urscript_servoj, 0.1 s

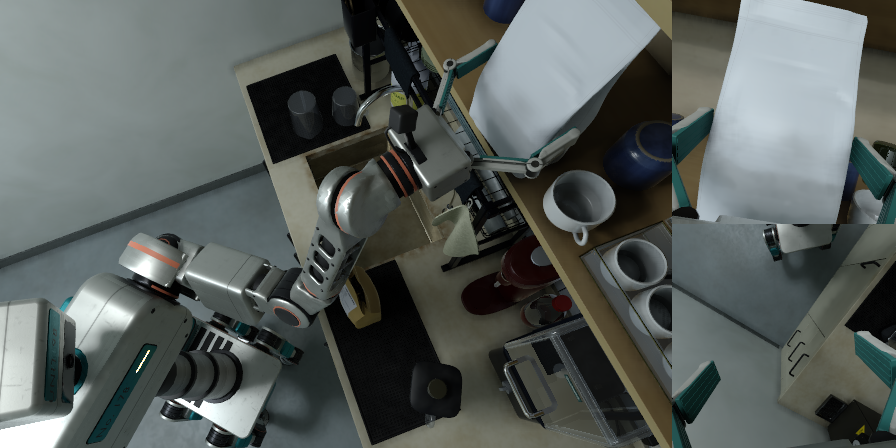R joints 149 23 -106 70 -106 154 165, 441 -190 1484, 0 1 -100, 0 100 1, 144. L joints 102 4 20 67 108 66 -23, 642 640 1754, 59 78 20, 80 -60 0, 144. Torso joints 374. Camera 603 249 2186, -24 29 -93, 90 42 -10
servoj([2.5970, 0.4065, -1.8571, 1.2281, -1.8549, 2.6903, 2.8859]) # right
rq_move(0) # right
servoj([1.7874, 0.0639, 0.3538, 1.1742, 1.8923, 1.1458, -0.3949]) # left
rq_move(0) # left
set_torso([0.374])

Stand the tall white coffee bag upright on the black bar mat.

servoj([2.5976, 0.4072, -1.8579, 1.2288, -1.8549, 2.6910, 2.8849]) # right
servoj([1.8067, 0.1017, 0.3604, 1.0933, 1.9181, 1.0856, -0.3426]) # left
